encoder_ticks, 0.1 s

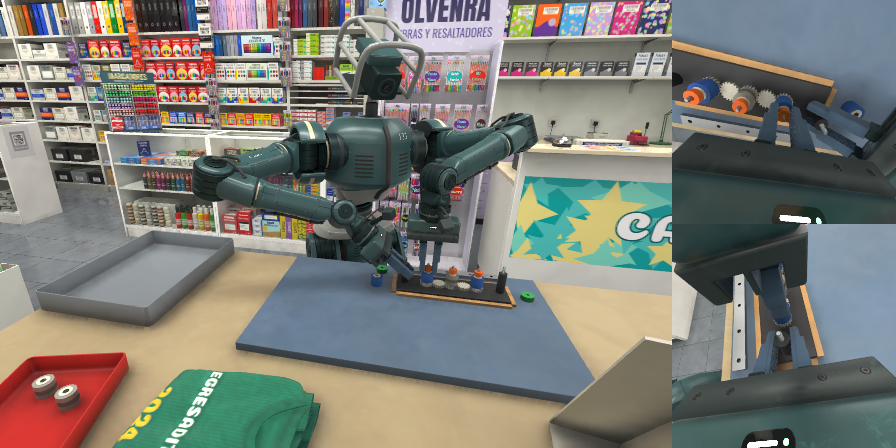R joints 87 57 -110 131 -137 28 39, 405 -66 59, 41 66 -63, 85 -52 0, 18. L joints 105 7 -109 90 -74 74 46, 432 -28 78, 0 0 -100, -53 -85 0, 17. Torso joints 365. Base. Camera 1043 -482 454, -88 32 -35, 34 94 1
3043,2696,797,3539,491,2370,2495,18,3242,2131,811,3067,1201,2891,2568,17,365,0,0,2048

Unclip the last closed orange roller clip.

3046,2690,792,3533,497,2377,2490,0,3244,2132,813,3064,1203,2895,2565,32,366,0,0,2048
